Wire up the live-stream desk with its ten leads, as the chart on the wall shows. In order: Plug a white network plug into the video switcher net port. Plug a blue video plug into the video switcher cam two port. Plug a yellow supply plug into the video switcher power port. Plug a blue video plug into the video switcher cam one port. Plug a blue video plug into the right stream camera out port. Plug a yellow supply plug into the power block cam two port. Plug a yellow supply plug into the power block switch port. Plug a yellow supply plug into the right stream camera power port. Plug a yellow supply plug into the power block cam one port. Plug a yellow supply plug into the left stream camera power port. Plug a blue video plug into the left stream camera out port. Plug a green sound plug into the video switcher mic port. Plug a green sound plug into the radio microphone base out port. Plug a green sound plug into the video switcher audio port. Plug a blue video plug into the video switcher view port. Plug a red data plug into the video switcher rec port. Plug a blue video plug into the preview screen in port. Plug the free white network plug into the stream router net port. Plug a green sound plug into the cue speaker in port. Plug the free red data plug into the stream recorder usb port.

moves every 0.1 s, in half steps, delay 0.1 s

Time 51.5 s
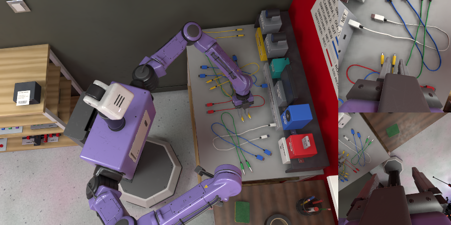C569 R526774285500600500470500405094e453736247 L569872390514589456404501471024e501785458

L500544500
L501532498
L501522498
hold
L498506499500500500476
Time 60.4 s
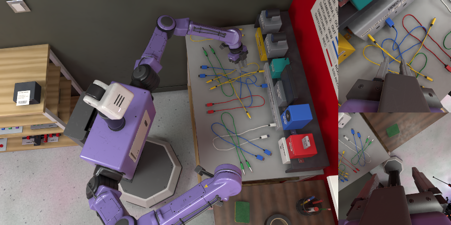C569 R526774285500600500470500405094e453736247 L570861453530588464423500436033e472791473

L441500494504578501500
L440500496502578501500
L440500496502578501500
L442500498504578501500
L442500498504578501500
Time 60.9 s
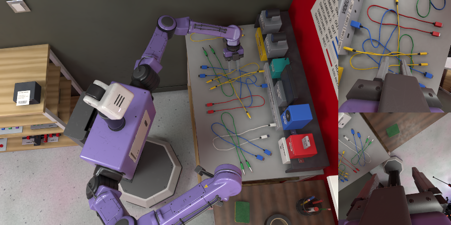C569 R526774285500600500470500405094e453736247 L557861451504589455400500491033e473791472

L442500498504578501500
L441500500504578501500
L441500500503578499500
L441500502503578499500
L442500503503578499500
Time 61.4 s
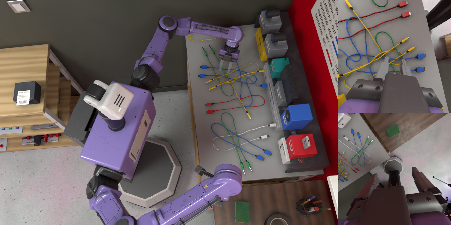C569 R526774285500600500470500405094e453736247 L545861451481591462411500545033e474791472

L442500503503578499500
L444500505503578499500
L444500505503578499500
L444504505503578497500
L446508506501578496500
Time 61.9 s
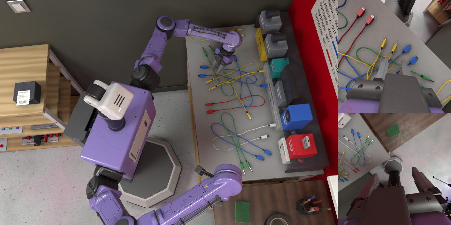C569 R526774285500600500470500405094e453736247 L533861452466592479448500586033e470793473

L446516506501576496500
L449526507501574498500
L458530506501564498500
L469528505501548498500
L480520502500530500500
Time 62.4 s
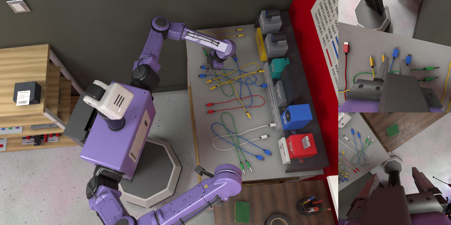C569 R526774285500600500470500405094e453736247 L524864454462592497494500600033e465795474

hold
hold
hold
L498502499
L494510498502498507500
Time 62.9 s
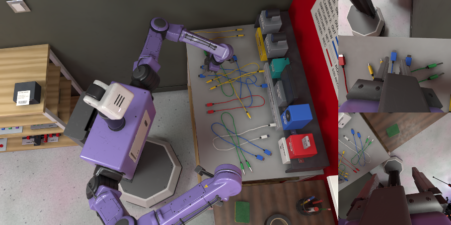C569 R526774285500600500470500405094e453736247 L521867454462592502507500600033e463796474

L488520498501498515500
L486532498502496521500
L486542498502496521500
L492544499
L494542500
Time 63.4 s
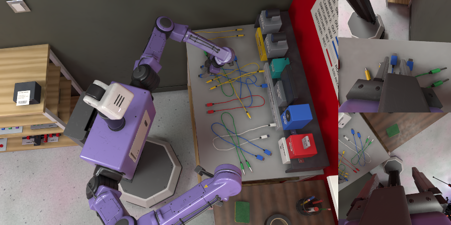C569 R526774285500600500470500405094e453736247 L519872454452588502505500600033e469794473

L497534501
L498524499500500500500
L500514500
L500506500500500500467
hold
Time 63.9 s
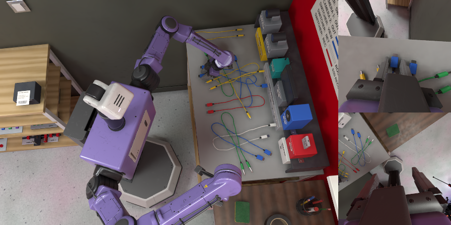C569 R526774285500600500470500405094e453736247 L519878454450587503505500600019e474792472

hold
hold
L500498500
L500492500
L503482499500498500500
L509464497500488500500
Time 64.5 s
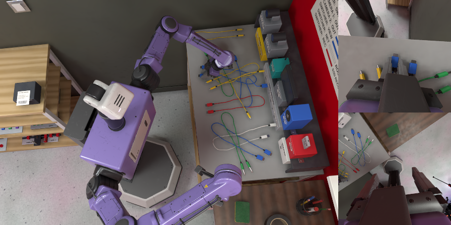C569 R526774285500600500470500405094e453736247 L519878454450587503505500600019e474792472

L516448495500476500500
L530434491499456502500
L542430488499440502500
L553434485499428502500
L557442485499424502500
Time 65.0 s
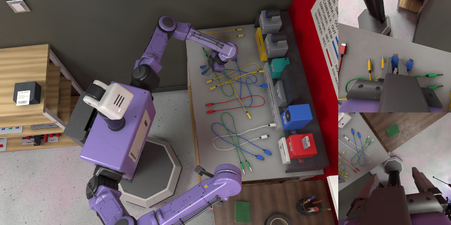C569 R526774285500600500470500405094e453736247 L525865452452587487474500597019e473792472

L559458485500422500500
L559474485500422500500
L561488486500422500500
L561496486498422499500
L561500486498422499500
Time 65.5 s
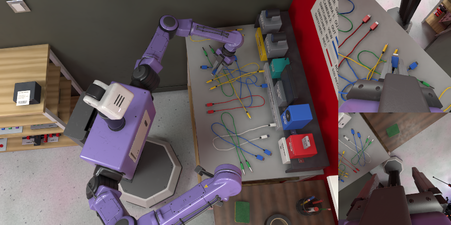C569 R526774285500600500470500405094e453736247 L537860449465586464427500568019e476790472

L562500488498422499500
L562498488498422499500
L564498491500422500500
L564498491501422498500
L564500491501422498500
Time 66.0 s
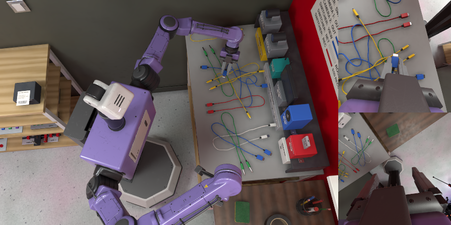C569 R526774285500600500470500405094e453736247 L550860446490586450402500520019e475790472

L564500491499420497500
L563500493498420499500
L563498495498420499500
L563498495498422499500
L562498497499422497500
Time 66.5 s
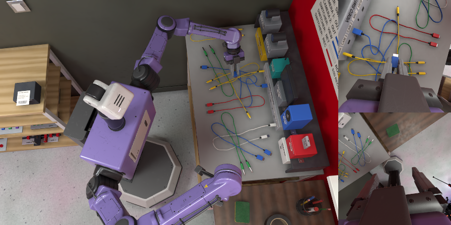C569 R526774285500600500470500405094e453736247 L563860445518586452407500464019e472792473

L562498497499422497500
L562498497501422498500
L562500497501422498500
L562506497501422498500
L561514499499422497500
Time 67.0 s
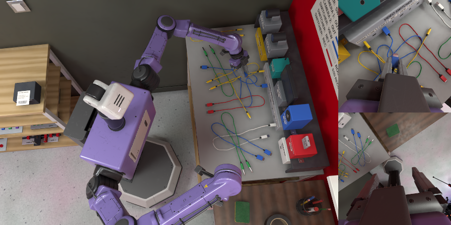C569 R526774285500600500470500405094e453736247 L576860444541586469440501420019e473791472

L559528500499420497500
L559540500498422499500
L557550499498424499500
L557552499501430498500
L552546500501442498500
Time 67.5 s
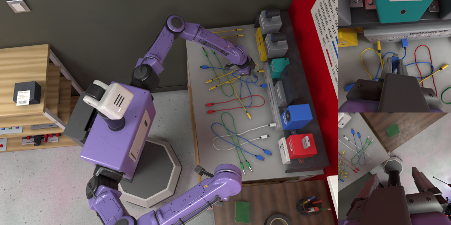C569 R526774285500600500470500405094e453736247 L588868444552585494490500401019e486786468

L548538501501458498500
L539526504500476500500
L528514505
L516506503
hold
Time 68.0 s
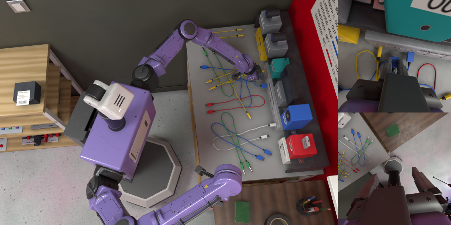C569 R526774285500600500470500405094e453736247 L596873444552585504509500400019e496784461

hold
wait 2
L499502502502500501500
L501502503501500503500
L505502504
L510500501
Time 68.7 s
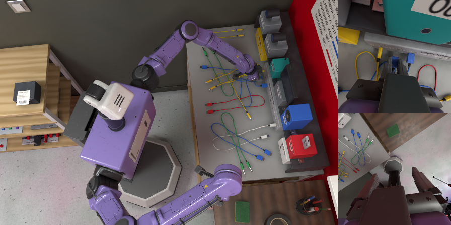C569 R526774285500600500470500405094e453736247 L596873445552585505509500400019e498784460

L515500500
L515500500
L514500502
L514500502
L516500501
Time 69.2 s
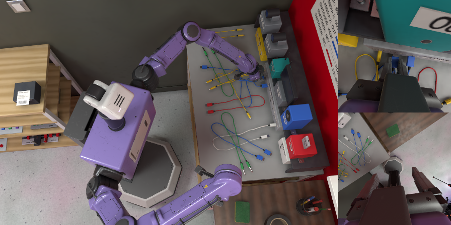C569 R526774285500600500470500405094e453736247 L599873445551586505509500400019e500784458

L518500502
L522500503
L524500503
L528500503
L533502502
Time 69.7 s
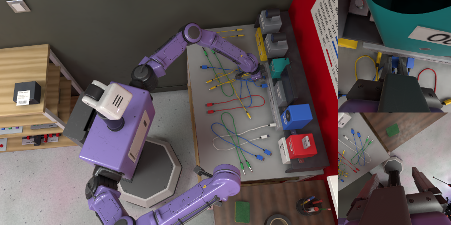C569 R525774285500600500470500405094e453736247 L600873445550587504508500400019e502784456

R508502501 L537502503
L539502504
R510504501 L506506500500500500500
L506504500501500496500
hold
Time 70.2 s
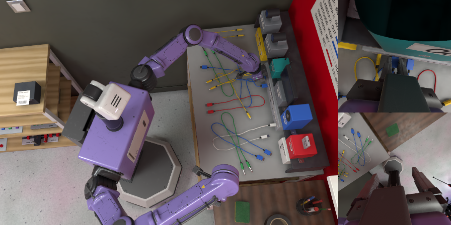C569 R524774285501600500470500405094e453736247 L601873445549587504508500400019e503784455

L506504500501500498500
hold
hold
R506502502 L506500500499500496500
L504498499499502496511
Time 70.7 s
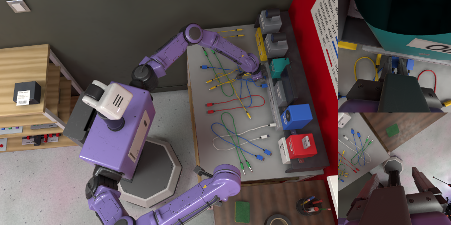C569 R525774285500600500470500405094e453736247 L601873445550587505509500400019e502784456

hold
hold
hold
R498498499 L497498501
L493494502
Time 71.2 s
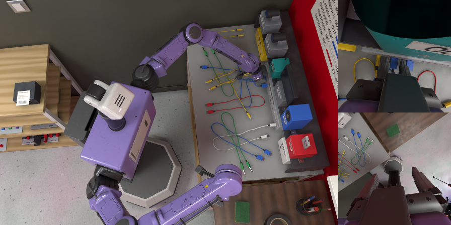C569 R526774285500600500470500405094e453736247 L601873445552586504508500400030e502784457

L485490500
L467482498500498500500
L449472496500496500503
L428458502499490502500
L413448508499480502500
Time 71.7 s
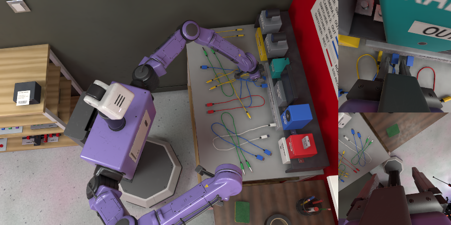C569 R526774285500600500470500405094e453736247 L596870445552586505509500400033e494783463

L402446519497464503500
R499500497 L397452528497450503500
L402466538496438505500
L412482545498432506500
L431494551496428507500
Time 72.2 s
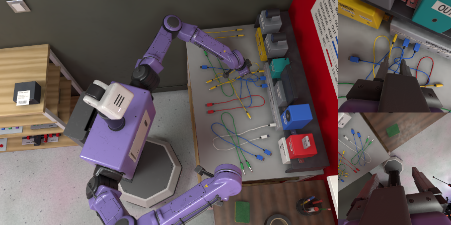C569 R526774285500600500470500405094e453736247 L578861449548587515533498406033e477789471

L451500556496426507500
L467502557494424506500
L475502557496424507500
R501500503 L478502556494424504500
L478502556494426504500
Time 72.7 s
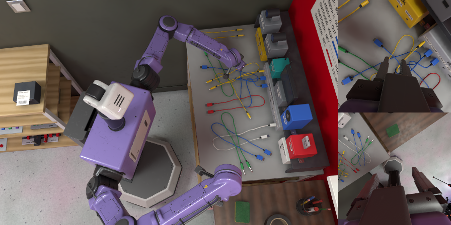C569 R526774285500600500470500405094e453736247 L567861461529589534579498439033e476790472

L479502554495426503500
L479502554493426502500
L484502551493426502500
R499500497 L490506549493428502500
L504516547493430502500
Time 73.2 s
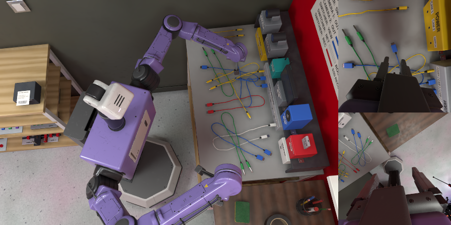C569 R526774285500600500470500405094e453736247 L563861472507592539599498487033e482787470

L514528547494434500500
L521532538496448501500
L522528528496462499500
L516518516
L508508507501490498500
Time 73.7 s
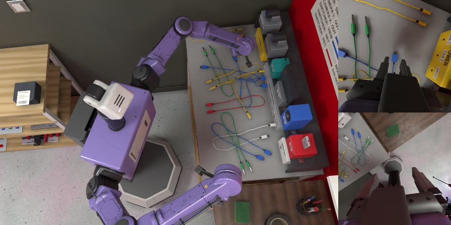C569 R526774285500600500470500405094e453736247 L566866480491593536597499526033e494783463

hold
hold
hold
hold
hold
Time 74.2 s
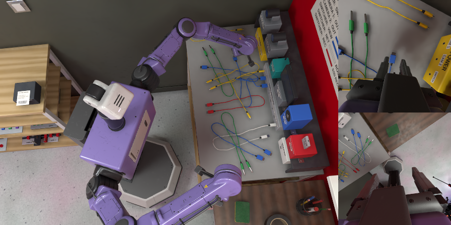C569 R526774285500600500470500405094e453736247 L567867481491593536596498529033e495783462

hold
L497498501
hold
hold
L497500501
hold
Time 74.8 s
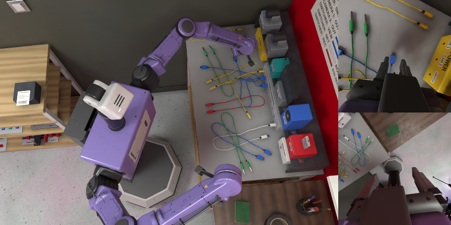C569 R526774285500600500470500405094e453736247 L566867481491593536596498529033e494783463

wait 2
L501508498506502502500
L499520497513506506500
L497536497518508508500e527508481
L495546496522508509500e533510477
L497546497517506505500e530514478
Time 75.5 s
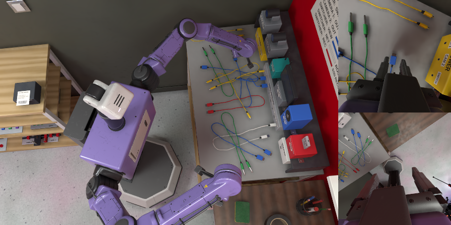C569 R526774285500600500470500405094e453736247 L566870481490591541596499526033e496783461

L499542497e524510483
L500532500504502501500e518508485
R499500502 L497522501e509506490
Le506506496
R500500500 L500506500500500500467
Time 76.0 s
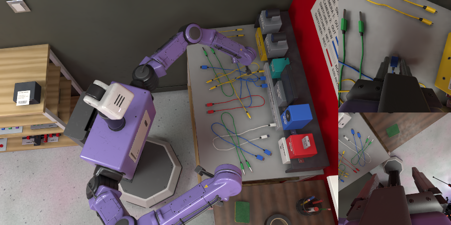C569 R526774285500600500470500405094e453736247 L566878481488587548597500523033e501785457

hold
hold
hold
L500498500
L500492500
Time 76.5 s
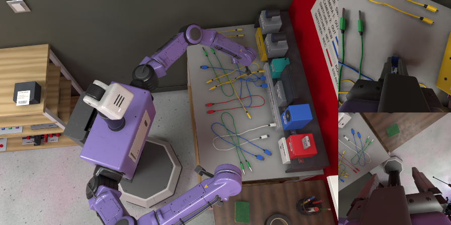C569 R526774285500600500470500405094e453736247 L566878481488587548597500523019e502785457

L498482499500502500500
L497462497500512500500
L492444493500526500500
L488428490500544500500
L485420487502560501500
